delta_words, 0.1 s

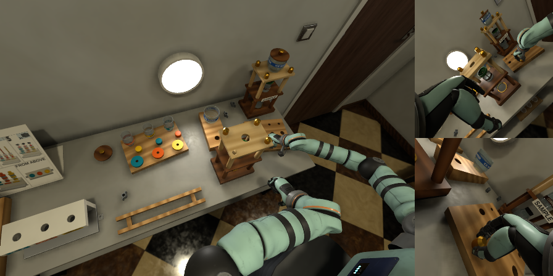R 406 922 496, 0 100 0, -51 0 86, 16, tips 12 23 104, 20 51 106, 6 53 105. L 271 632 159, 0 100 0, 36 0 -93, 40, tips 12 -3 105, 12 -75 105, 6 -36 62. Base. Camera 965, 6 87 49, 100 -7 0

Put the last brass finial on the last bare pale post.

R up 30 close 15t501509498i499494498m500497499 L right 0 open 1t500500500i500499500m500500500 B500500500
